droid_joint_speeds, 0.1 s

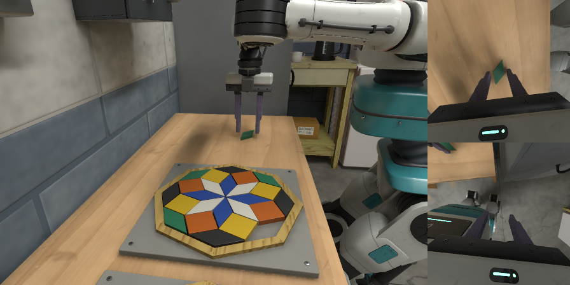R joints -21 128 82 133 -27 96 -99, 180 -180 280, 0 0 -100, 0 -100 0, 60. L joints 97 33 -101 109 -87 82 -7, 418 116 26, 0 0 -100, -99 -16 0, 47. Torso joints 294. Base. Camera 198 865 310, 38 -84 -39, -92 -40 -2

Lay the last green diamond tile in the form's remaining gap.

[0.00, 0.00, 0.00, 0.00, 0.00, 0.00, 0.00, 0.53, -0.06, -0.01, -0.03, -0.01, -0.06, -0.05, 0.01, 0.64, 0.000, 0.000, 0.000, 0.00]
